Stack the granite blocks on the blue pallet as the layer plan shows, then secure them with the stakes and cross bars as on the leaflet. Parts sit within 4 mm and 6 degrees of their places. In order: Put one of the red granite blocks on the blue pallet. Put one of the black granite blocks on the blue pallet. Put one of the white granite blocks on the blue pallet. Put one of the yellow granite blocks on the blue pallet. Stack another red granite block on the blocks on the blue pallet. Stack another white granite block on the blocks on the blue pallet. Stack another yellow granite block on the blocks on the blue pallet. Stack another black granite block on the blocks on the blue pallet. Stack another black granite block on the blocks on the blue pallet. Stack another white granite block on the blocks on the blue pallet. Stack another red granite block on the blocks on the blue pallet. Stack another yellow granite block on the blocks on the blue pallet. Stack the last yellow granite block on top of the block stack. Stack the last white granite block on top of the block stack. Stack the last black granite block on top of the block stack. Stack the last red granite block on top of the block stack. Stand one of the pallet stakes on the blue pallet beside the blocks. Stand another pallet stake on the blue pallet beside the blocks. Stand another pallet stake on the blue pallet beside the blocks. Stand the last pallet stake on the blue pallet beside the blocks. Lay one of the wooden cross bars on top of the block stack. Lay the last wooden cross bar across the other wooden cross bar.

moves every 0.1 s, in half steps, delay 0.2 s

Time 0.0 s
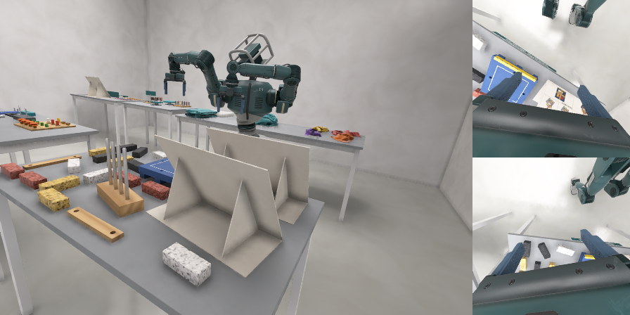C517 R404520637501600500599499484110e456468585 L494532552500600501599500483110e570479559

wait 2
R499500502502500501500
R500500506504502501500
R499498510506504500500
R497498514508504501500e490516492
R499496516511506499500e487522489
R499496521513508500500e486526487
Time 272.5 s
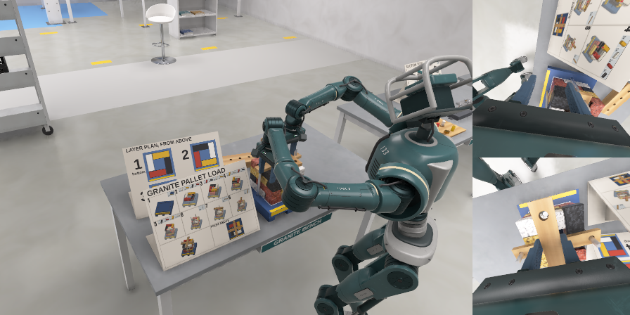C534 R563697545500600501416500445035e624634588 L539696511500600500446500584058e552654438

R500510500
R500510500
R500510500
R500512500
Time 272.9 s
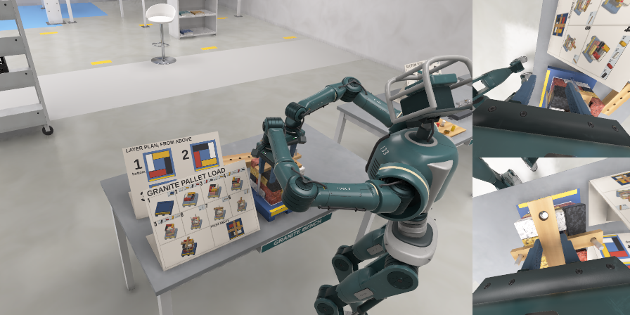C534 R563699545500600501416500445035e624635588 L539696511500600500446500584058e552654438

R500512500
R500510500
R500510500
R500510502
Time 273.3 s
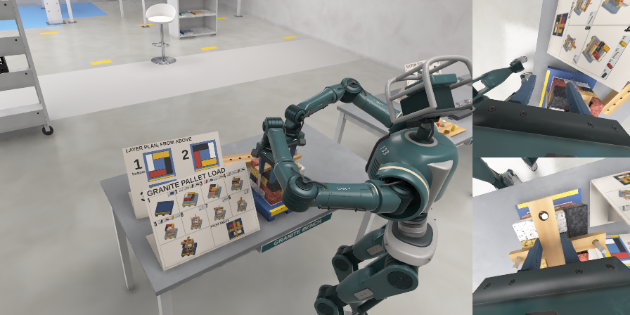C534 R563702545500600501416500445035e624636588 L539696511500600500446500584058e552654438

R500510502
R500510500
R500510500
R500510500
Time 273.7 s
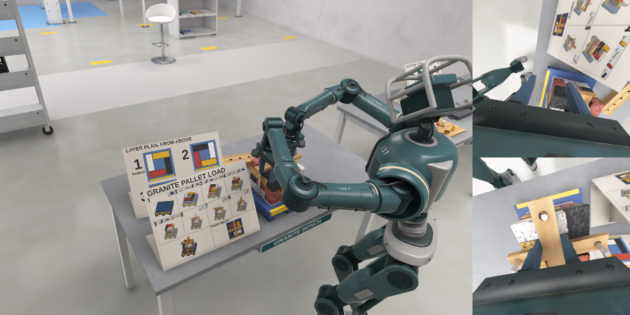C534 R563704545500600501416500445035e623637589 L539696511500600500446500584058e552654438

R500510500
R500512500
R500512500
R500508500
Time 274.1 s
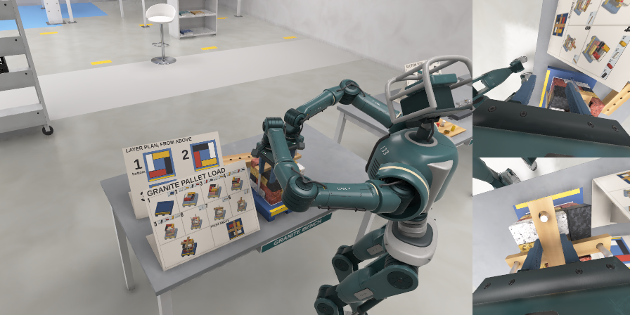C534 R563707545500600500416500445035e623638589 L539696511500600500446500584058e552654438

hold
hold
R500494500498500498500
R502488498494500497500
R500482498494500497500
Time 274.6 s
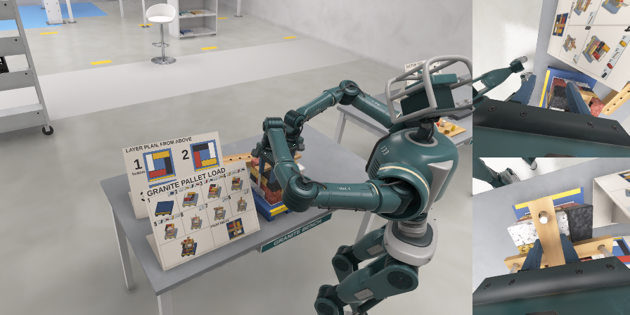C534 R563707545501600500416501445035e623639589 L539696511500600500446500584058e552654438

R500480498494498497500
R500478498495498497500
R500480500493500495500
R500482500494500497500
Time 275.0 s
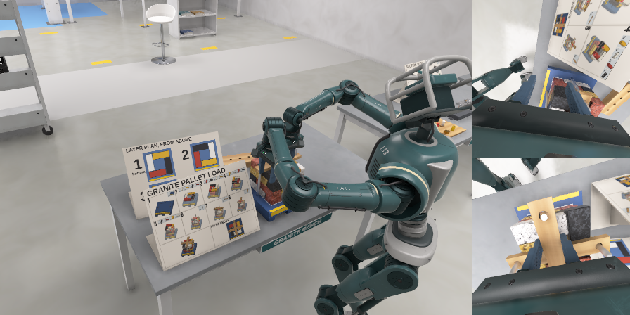C534 R563703544503600496417500445035e623639589 L539696511500600500446500584058e552654438

R500482500495500497500
R502480498495500497500
R500480498495500497500
R500488500495500497500
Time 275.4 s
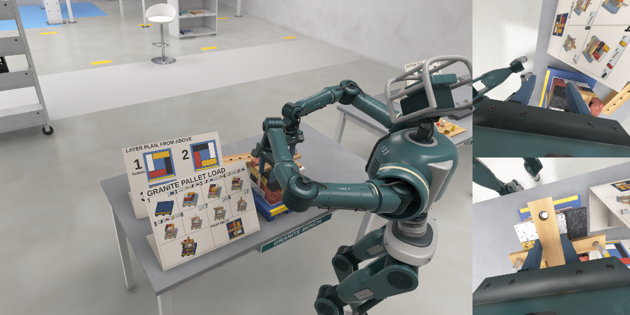C534 R563699544506599491417500445035e624638589 L539696511500600500446500584058e552654438

hold
R500500500500500500500
hold
hold
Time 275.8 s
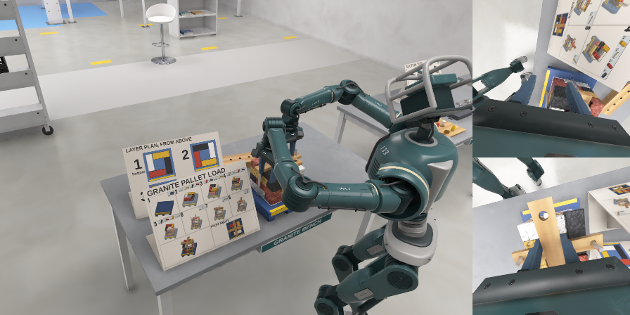C534 R563697544508599489417500445035e623639589 L539696511500600500446500584058e552654438

R500500500
hold
R500494502505500503500
R498488502509500507500
R496484503514502510500
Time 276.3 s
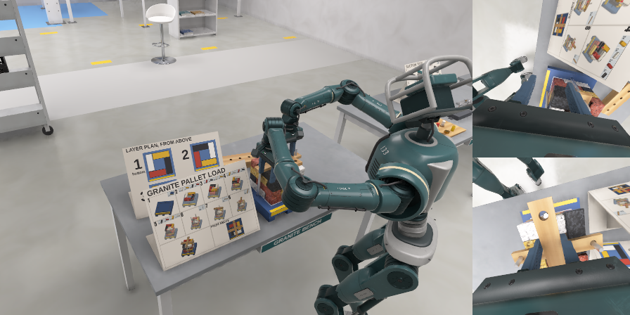C534 R563697544506599492417500445035e624638589 L539696511500600500446500584058e552654438

R496486503515502510500
R497490505511502507500
R500498502505500503500
Re502492498
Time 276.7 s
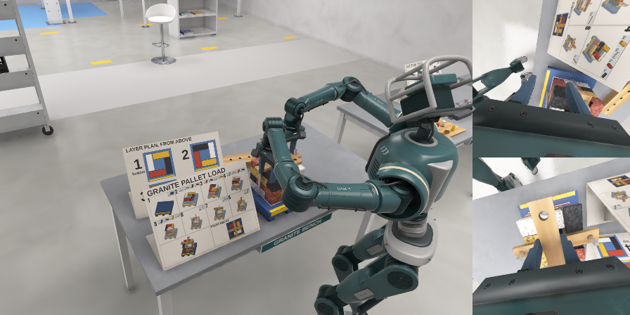C534 R562694545500600500416500446035e625634588 L539696511500600500446500584058e552654438

R500500500
hold
hold
hold
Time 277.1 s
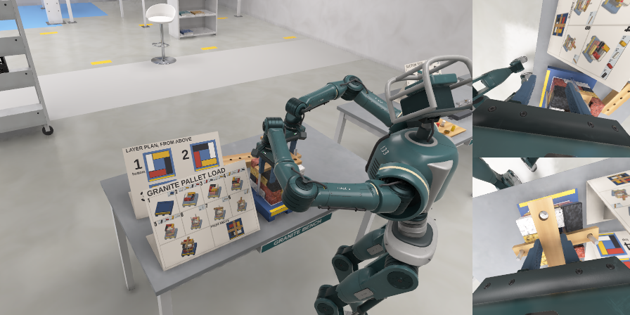C534 R562695545500600500416500445035e625633588 L539696511500600500446500584058e552654438

R502500498495500497500
R502500498493500495500
R502500498491500493500
R502498498491498493500
R502498498491498493500
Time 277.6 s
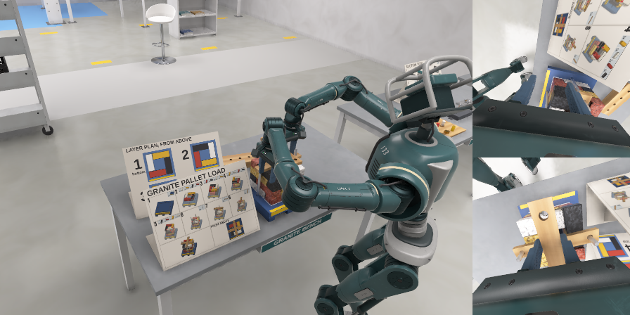C534 R563695545503600496416500445035e624635588 L539696511500600500446500584058e552654438

R502500498491500493500
hold
R502500500498500498500
hold
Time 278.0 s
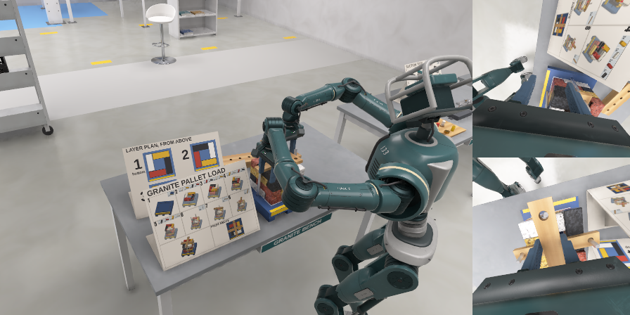C534 R563694544507599491417501445035e624636589 L539696511500600500446500584058e552654438

hold
hold
R500506498500500500500
R500510498502500500500
R500512498502500500500
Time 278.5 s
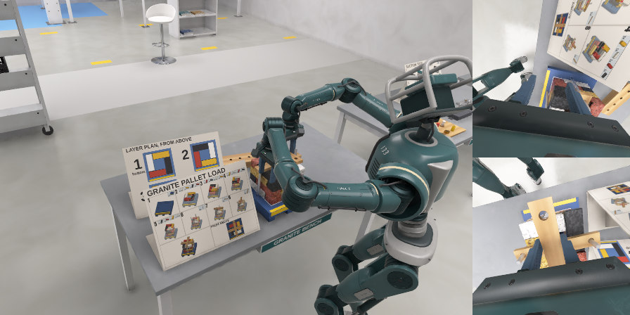C534 R563695544507599491417500445035e624636589 L539696511500600500446500584058e552654438

R500512500
R500514500
R500514500
R500514500
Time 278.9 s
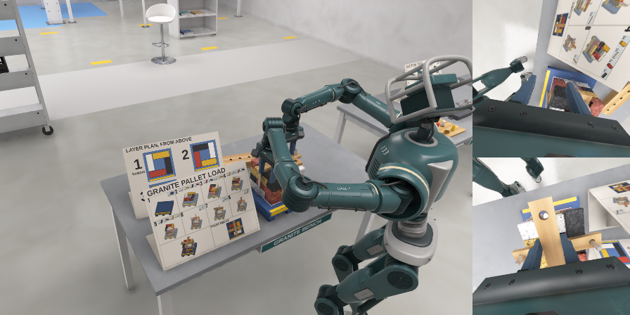C534 R563697544506600492417501445035e624637589 L539696511500600500446500584058e552654438

R500512500
R502512500
R502516500
R500500500500500500500
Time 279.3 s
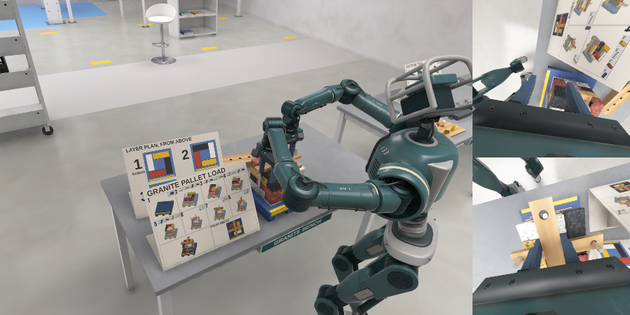C534 R563698544506600492417501445035e623638589 L539696511500600500446500584058e552654438

hold
hold
hold
hold
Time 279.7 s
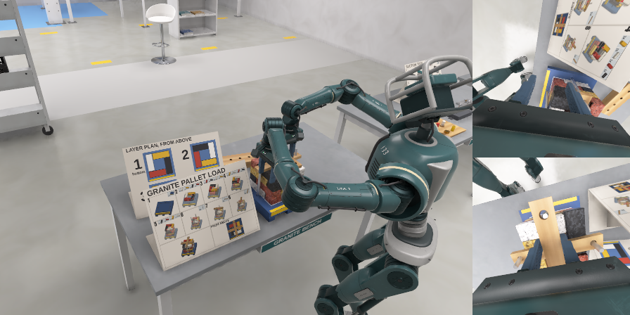C534 R563698544506599492417501445035e623638589 L539696511500600500446500584058e552654438

hold
R500494500
R500490500
R500486500
R500488500
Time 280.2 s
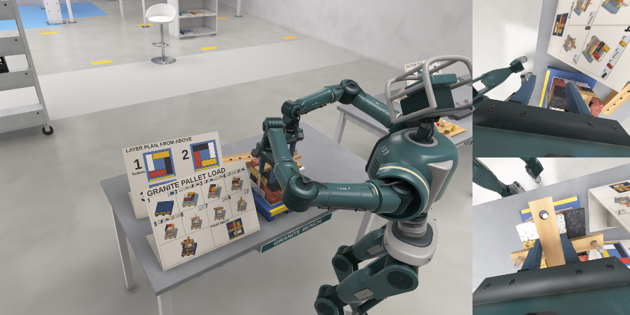C534 R563697544506599492417501445035e624637589 L539696511500600500446500584058e552654438

R500492500
hold
hold
hold
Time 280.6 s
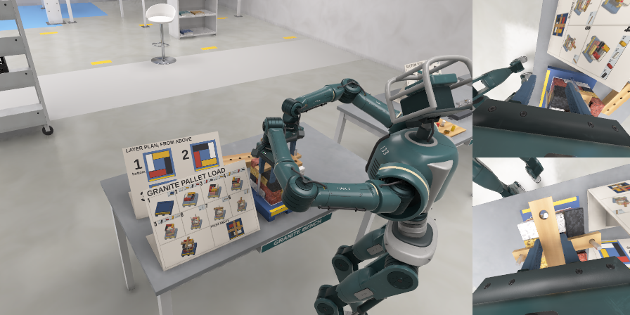C534 R563696544506599492417501445035e624637589 L539696511500600500446500584058e552654438

R498492502509500507500
R497488505516500512500
R499490504514500510500
R500496502
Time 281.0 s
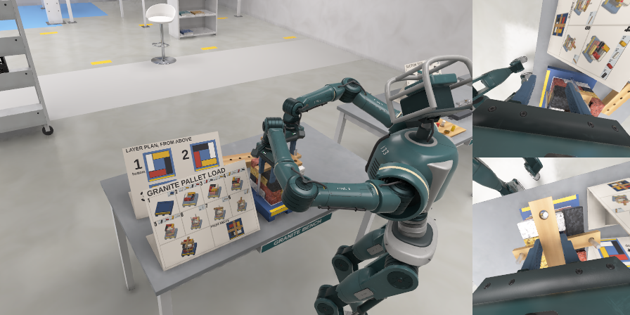C534 R563695545502600498417500445035e624634588 L539696511500600500446500584058e552654438

hold
hold
R500504500497500496500
R500508500495500495500
